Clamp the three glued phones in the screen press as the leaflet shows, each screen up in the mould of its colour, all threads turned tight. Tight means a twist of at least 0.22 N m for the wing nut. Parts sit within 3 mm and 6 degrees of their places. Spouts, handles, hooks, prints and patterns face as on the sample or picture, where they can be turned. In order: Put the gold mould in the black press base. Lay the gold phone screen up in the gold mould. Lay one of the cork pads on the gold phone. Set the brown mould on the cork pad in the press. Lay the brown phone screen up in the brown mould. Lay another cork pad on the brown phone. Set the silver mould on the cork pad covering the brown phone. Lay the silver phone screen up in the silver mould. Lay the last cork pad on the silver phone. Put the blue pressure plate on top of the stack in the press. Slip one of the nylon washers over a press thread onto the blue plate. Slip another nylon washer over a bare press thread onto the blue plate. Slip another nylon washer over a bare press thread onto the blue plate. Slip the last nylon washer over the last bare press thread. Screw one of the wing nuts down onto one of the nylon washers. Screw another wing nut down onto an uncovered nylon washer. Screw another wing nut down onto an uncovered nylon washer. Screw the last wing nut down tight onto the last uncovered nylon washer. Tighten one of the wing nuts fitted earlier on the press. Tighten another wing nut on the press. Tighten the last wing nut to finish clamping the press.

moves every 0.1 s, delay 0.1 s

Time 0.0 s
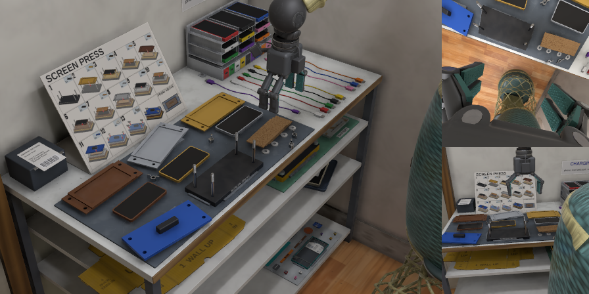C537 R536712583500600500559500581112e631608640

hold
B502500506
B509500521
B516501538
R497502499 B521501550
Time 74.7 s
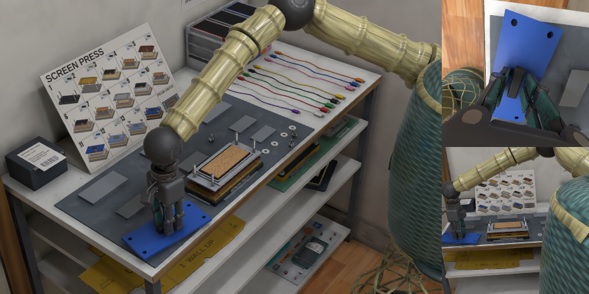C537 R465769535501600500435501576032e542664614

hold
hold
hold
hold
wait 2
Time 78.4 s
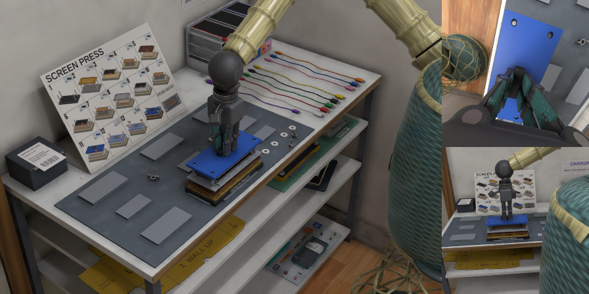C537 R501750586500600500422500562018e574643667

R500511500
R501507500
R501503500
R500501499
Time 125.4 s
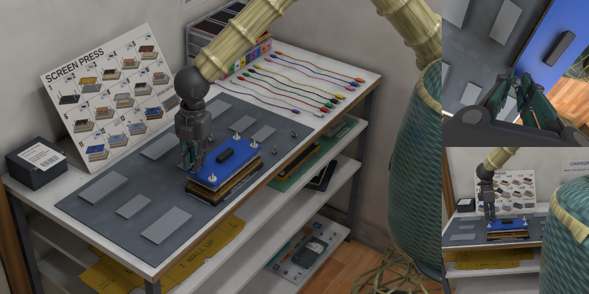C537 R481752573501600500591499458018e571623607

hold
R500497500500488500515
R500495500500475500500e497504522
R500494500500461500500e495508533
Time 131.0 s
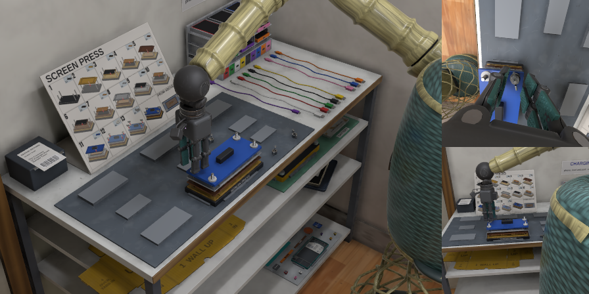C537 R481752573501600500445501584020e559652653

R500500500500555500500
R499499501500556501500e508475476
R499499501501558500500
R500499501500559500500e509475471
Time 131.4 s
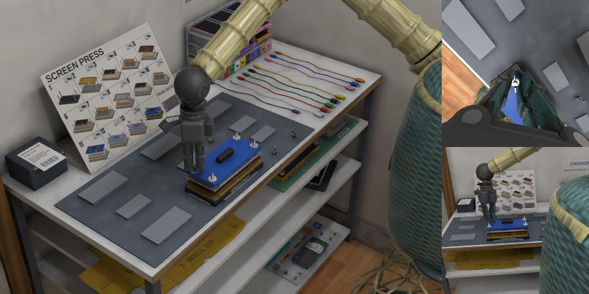C537 R480752573501600500527500596017e562641642

R500499501500558501500
R500499502500558500500e510476466
R500499501500559500500e510478463
R500499501501558500500e511480461
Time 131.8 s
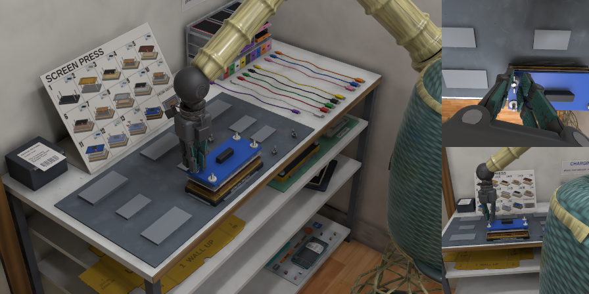C537 R480752573501600499592500540017e566631627

R501499501501558500500
R500499500500558501500e511484458
R500499500500549501500
R499500501500535500500
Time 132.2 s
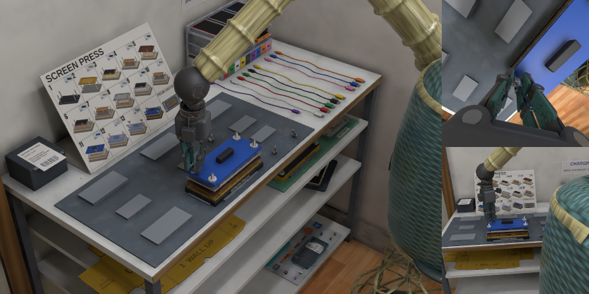C537 R481752573501600500588499453017e571624610

R499500501500520500500
hold
R500500500501501501500
hold
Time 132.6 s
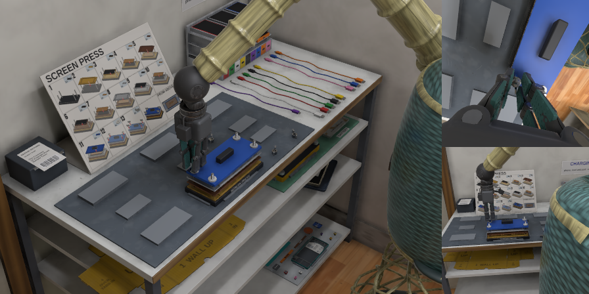C537 R481752573500600500582500442017e572623605

hold
hold
hold
R500498500500487499516e497503515
R500495500500473499500
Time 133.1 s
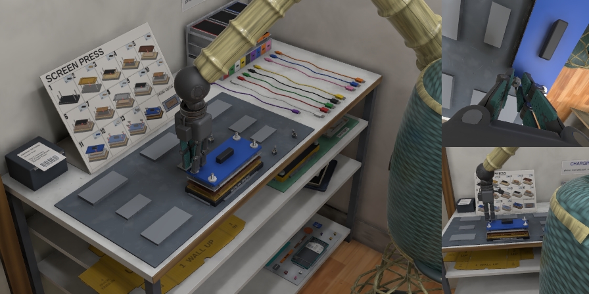C537 R481752573501600500586500450021e571623607

R500493501500459500500e495506534
R500493499500447500500e493511542
R500496499500443499500e491516543
R500499500500442499500e489520542
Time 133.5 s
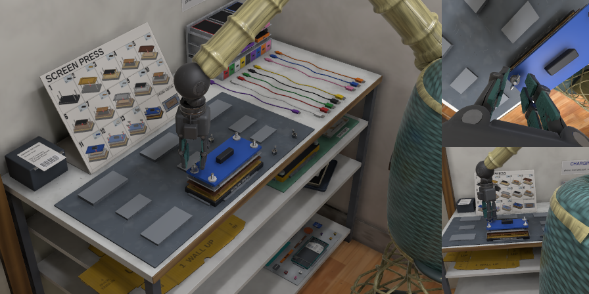C537 R481749573500600500599500510033e569628624

R500500499500442500500
R501500499500441500500e489523537
R501500499500442499500
R500501500500442499500e489527532
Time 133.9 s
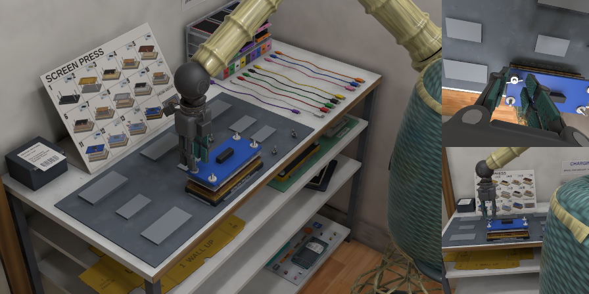C537 R481749573500600500555500584033e564638640

R500501499500442500500
R500500499500444500500e491526526
R500500499500445499500
R500502499500447499500e492525520
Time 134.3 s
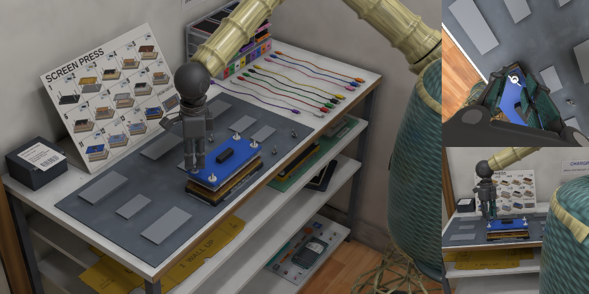C537 R481749573500600500471500596033e560649651

R500506500500466500500
R501509500500489500484
R500507499500518500500
R500503499500542500500e504484486
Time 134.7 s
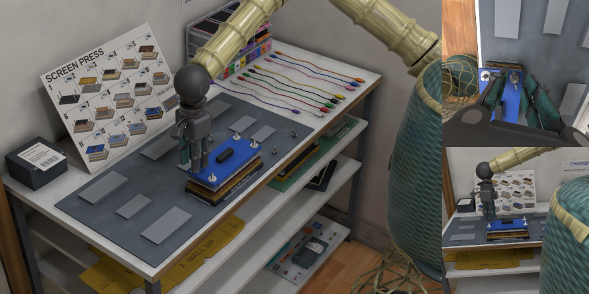C537 R481752573501600500439500579025e559652653

R500501501500552500500
R500500501500556500500e508475478
R500500501500557500500
R500499501500558500500e510474472
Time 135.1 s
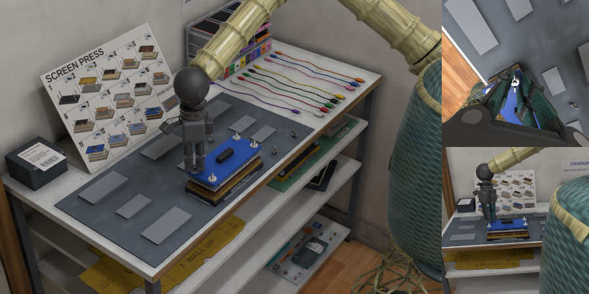C537 R481753573501600499524500597017e562642643

R500499501501558500500e510476469
R500499502501559500500
R500499501500559501500e511476463
R500499501500558501500
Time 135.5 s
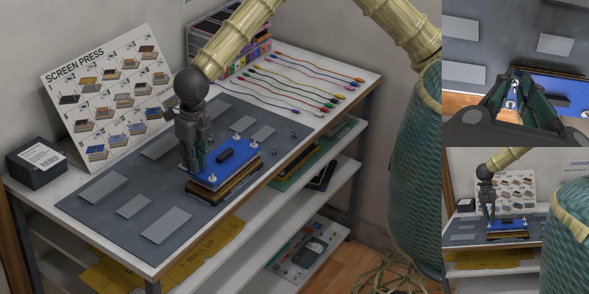C537 R480753573501600500586499551018e566632629

R500499502500559500500e510481460
R500499501501559500500
R500499500501550500500e509487462
R499499500500538501500
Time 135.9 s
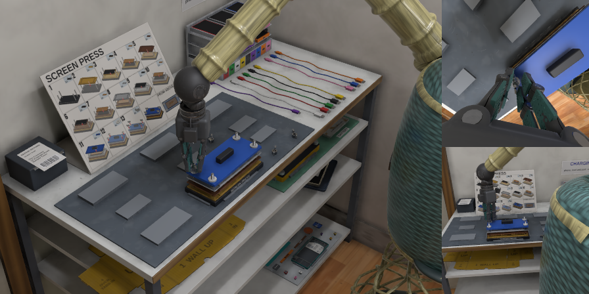C537 R481753573501600500595499468018e570625612

R498499501500522501500
R499499501500508500500
hold
hold
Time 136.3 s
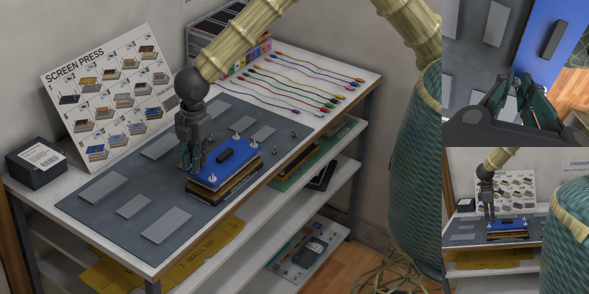C537 R481752573501600499582499443018e571624607

hold
R499492501
R500485502501498501500
R501479506501490501500
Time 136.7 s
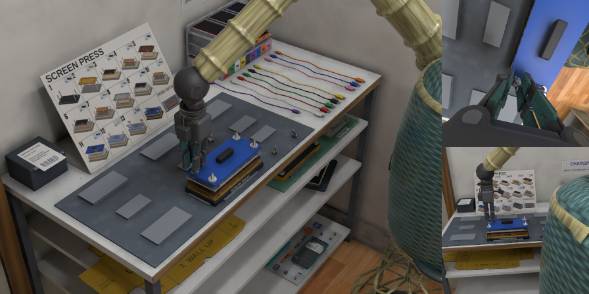C537 R480750573501600500582499443017e573622607

R503479510500481500509e507496527
R503485518500468499500e503501543
R504493526500456499500e501507553
R505499529500448499500e500513559
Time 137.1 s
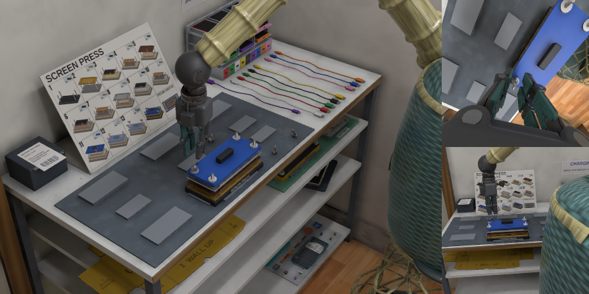C537 R482743579500600500597500478026e575622624

R506504530500444499500e498519561
R506508531500442499500e498522561
R505511531500442500500e499526558
R505512529500444500500e500528553
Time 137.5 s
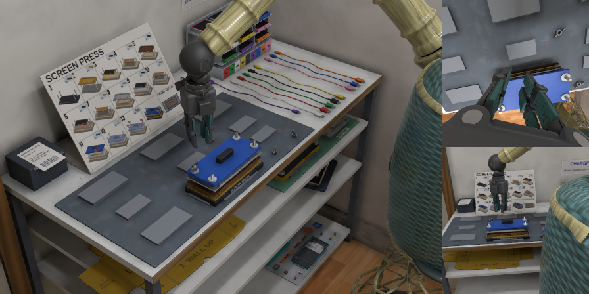C537 R484745593500600500581500559026e575632650

R505512528500445499500e501529549
R505512527500446499500e502529545
R505513527500446500500e504530542
R505512527500449500500e505528538
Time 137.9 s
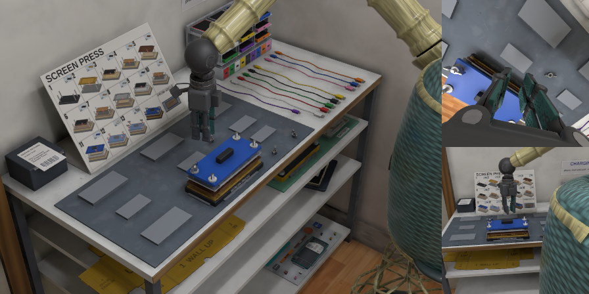C537 R487750606500600500510500599026e576645671

R505511526500450500500e506528535
R505511525500450500500e507527533
R505511525501450500500e507527530
R504511526501450500500e508526528
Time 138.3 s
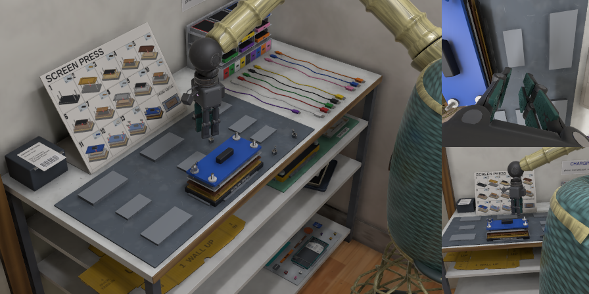C537 R489756619500600500431500572026e580657686

R504514524500452500500e508526526
R504516521500458500500e507523522
R503513516500469500500e505517515
R502508509500481500500e503510508
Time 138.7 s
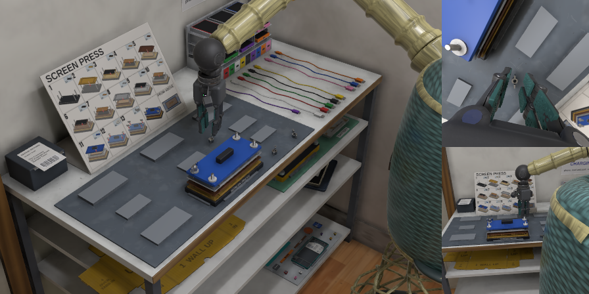C537 R491762628500600500403500523026e583667696

R501503503501492500500e501505503
hold
R500499499500500500500
hold
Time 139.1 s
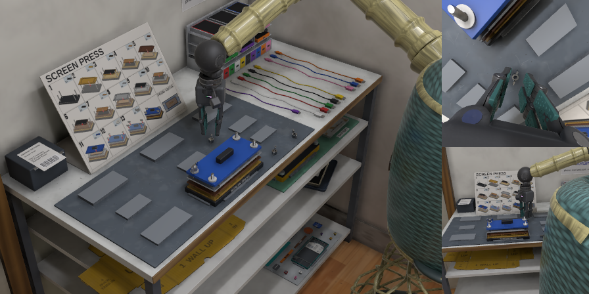C537 R491763629500600500401500511026e583668696

R500500500
R500502500
R500507500500499500500
R499513501500498500500
R499518501500498500500
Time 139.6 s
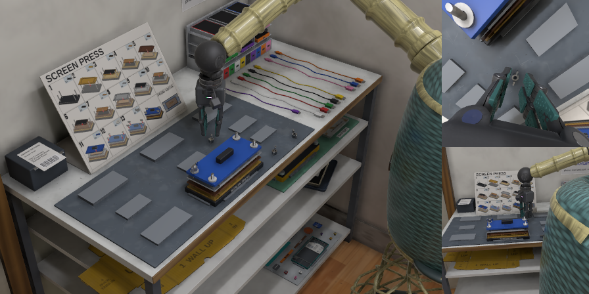C537 R491765630500600500400500510026e583669696

R500520501500498500500
R500515500
R500508500500500500474
R500503500500500500500
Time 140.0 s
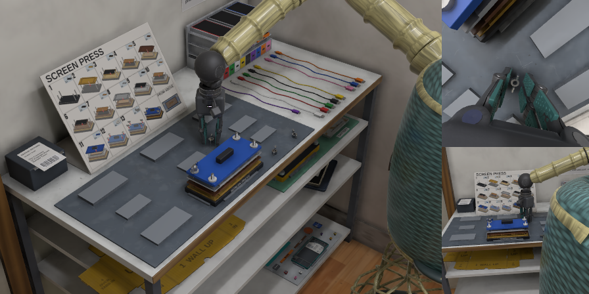C537 R491773630500600500400500508026e581672696

hold
hold
R501499499500499500500
R502493498500496500500e502500502
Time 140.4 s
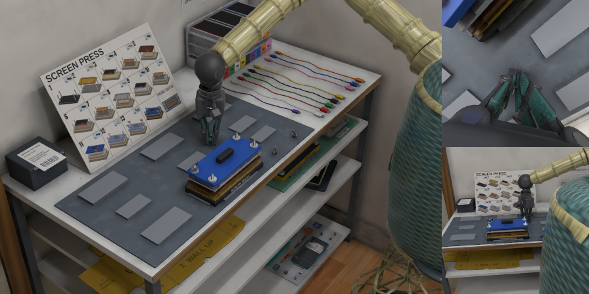C537 R491773630500600500400500508011e581672697

R503485497500491500500e503498502
R506477493500481500500e506494502
R509471489500471500500e508493503
R512468486500460500500e508495504
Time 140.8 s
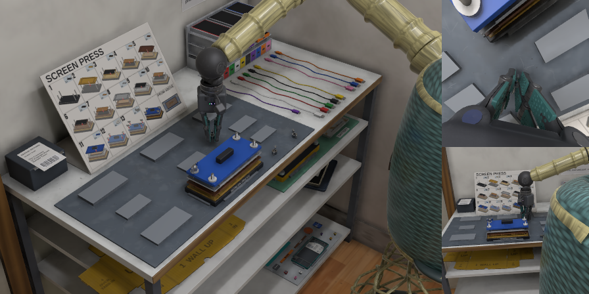C537 R494764627500600500402500479011e584670698

R515468483500451500500e507497504
R516470482500448499500e505498503
R516470481500447499500e504499503
R517473480500447500500e502501502
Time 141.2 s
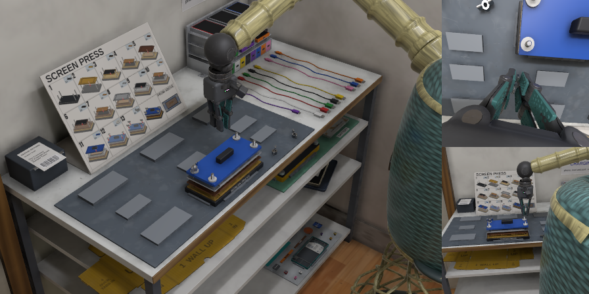C537 R499751621500600500437500423011e586669699

R518478480500448500500e501502502
R517487481500454499500e498505501
R514496483500462499500e496507500
R510502488500474499500e496506500
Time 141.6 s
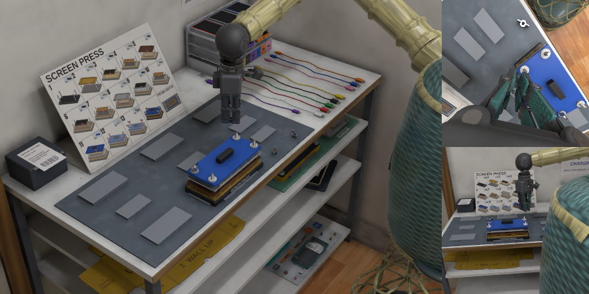C537 R507743612500600500505500400011e586670700

R507503492500484500500e498504501
hold
hold
R500501499
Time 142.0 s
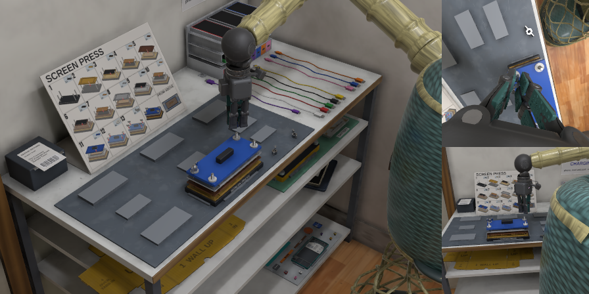C537 R509744609500600500525500403011e585671700

R500505499
R500509499
R500512499
R500513500
